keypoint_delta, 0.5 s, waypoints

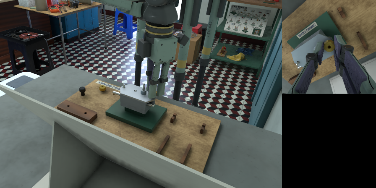R 50 317 513, 0 100 0, 47 0 -89, 19. Camera 437, 3 55 83, 100 -5 0

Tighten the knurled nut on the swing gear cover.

R501500500529500481467500519
